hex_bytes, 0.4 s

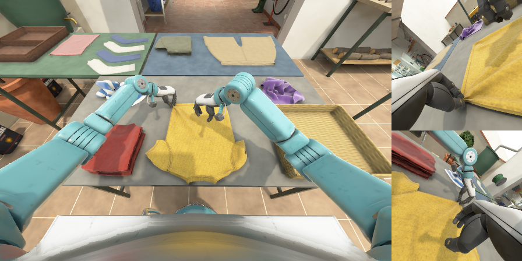R 35 434 366, 0 100 2, -75 -1 67, 37, tips 15 21 124, 21 72 125, 4 73 125. L -127 506 512, 10 99 9, -73 14 -67, 0, tips 15 -39 125, 21 -53 126, 5 -52 126. Base. Head 0 56. Camera 1331, 0 83 56, 100 0 0

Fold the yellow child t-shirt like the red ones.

BA18F184180A8118019F0800800800800800800800800800800800800800800800FFF800800800800800800800800800800800800800800
